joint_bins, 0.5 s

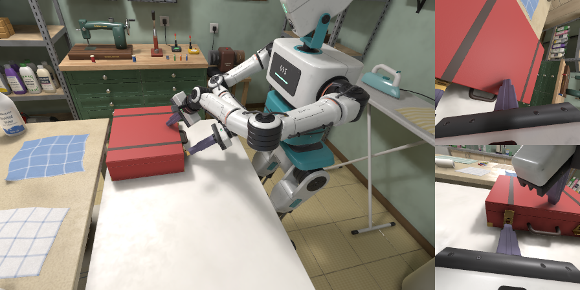R joints 57 11 -98 109 -4 -100 98, 490 10 50, 87 -2 -50, -3 -100 -1, 0. L joints 85 15 -95 88 -115 46 122, 566 -113 118, 42 -52 -74, 46 -58 67, 0. Torso joints 344. Base. Camera 618 729 681, -24 -74 -63, -96 26 7

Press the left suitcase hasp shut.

131 128 126 122 130 135 131 6 128 128 128 128 128 128 128 2 128 128 128 128
